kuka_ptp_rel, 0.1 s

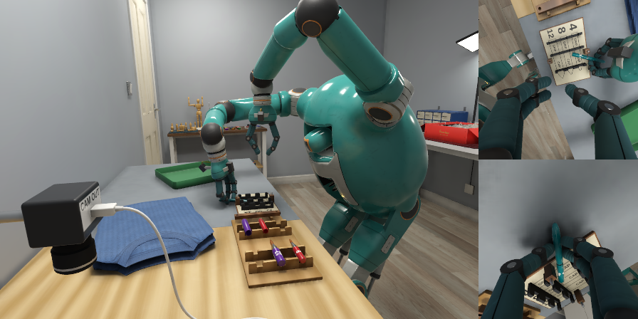R joints 107 38 -81 87 -83 89 24, 472 -42 22, -21 -8 -97, -66 -72 21, 10, tips 0 -14 146, 12 12 147, -12 13 148. L joints 152 45 -103 119 -59 65 61, 356 -2 185, 0 0 -100, 86 -51 0, 20, tips 0 19 146, 12 -18 147, -12 -18 146. Torso joints 386. Base. Camera 732 878 365, -31 -93 -21, -95 32 -4

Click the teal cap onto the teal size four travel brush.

R: PTP_REL {A1 0.00, A2 0.03, A3 0.01, A4 0.07, A5 0.00, A6 -0.01, A7 0.04}
R: GRIP(0.0)
R: SET_thumb({thumb_x 0.0, thumb_y 4.3, thumb_z -2.1})
R: SET_index({index_x 0.0, index_y -4.2, index_z -1.2})
R: SET_middle({middle_x 0.0, middle_y -4.4, middle_z -1.8})
L: GRIP(20.7)
